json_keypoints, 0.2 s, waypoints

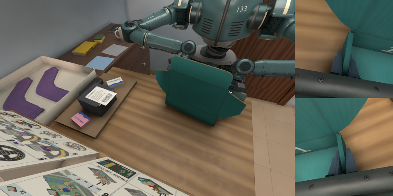R 462 -130 47, 64 -13 -76, -20 -98 0, 10. L 503 85 28, 61 -13 -78, -19 -98 1, 9. Base. Camera 934 -7 526, -61 -32 -73, -41 91 -5
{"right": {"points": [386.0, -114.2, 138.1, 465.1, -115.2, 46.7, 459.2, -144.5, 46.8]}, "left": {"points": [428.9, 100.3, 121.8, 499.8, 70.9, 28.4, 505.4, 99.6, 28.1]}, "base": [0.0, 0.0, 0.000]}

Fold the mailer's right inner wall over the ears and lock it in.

{"right": {"points": [387.9, -114.7, 137.9, 466.8, -116.8, 46.3, 461.1, -145.1, 46.6]}, "left": {"points": [426.7, 100.5, 112.5, 500.5, 72.5, 21.1, 505.5, 99.4, 21.0]}, "base": [0.0, -0.1, 0.000]}
